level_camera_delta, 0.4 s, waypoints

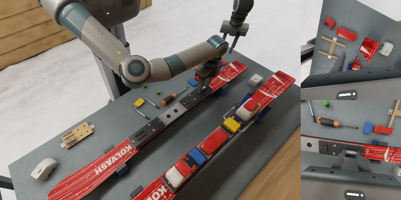R 242 685 555, 0 100 0, 78 0 62, 43. L 418 657 818, 0 100 0, 93 0 -36, 45. Base. Camera 801, -3 81 58, 100 4 0

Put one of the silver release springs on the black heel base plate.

R500501500500500500515 L500500500 B500500500
